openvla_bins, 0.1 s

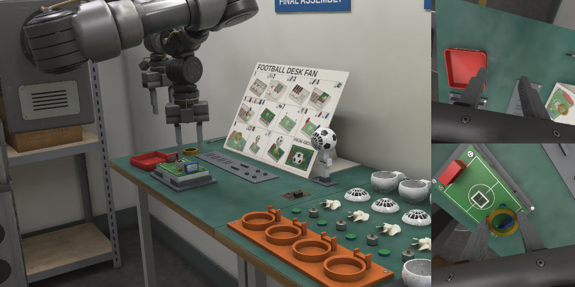R -67 11 1443, 6 96 25, 100 -7 1, 41. L -161 -108 1698, 6 97 25, 87 -18 47, 46. Base. Camera 469, -6 -97 -25

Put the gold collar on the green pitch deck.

121 130 136 129 131 129 86 128 128 128 128 128 128 107 128 128 128
